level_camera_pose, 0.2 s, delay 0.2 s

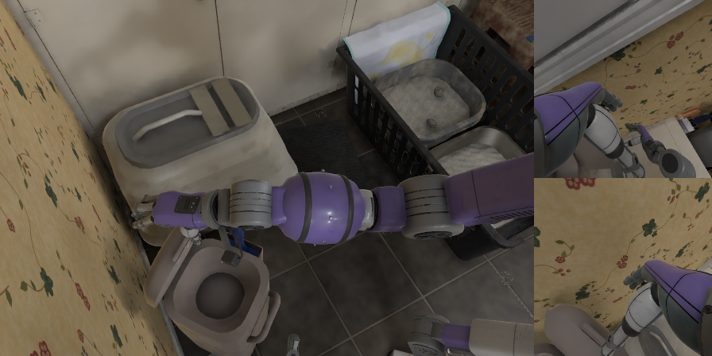R -182 734 304, -32 94 6, -92 -33 19, 96, tips 15 -12 123, 21 106 124, 4 106 125, -13 107 122. L -13 630 76, -23 -9 97, 97 -12 21, 96, tips 15 12 123, 21 -106 124, 4 -106 125, -13 -107 122. Camera 1493, 1 87 50, 100 -1 0
R455683326468594506408467519096t500500500i500500500m500500500r500500500 L497658269477491597597488521096t500500500i500500500m500500500r500500500

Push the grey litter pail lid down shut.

R454693326468594507408467519096 L497667269
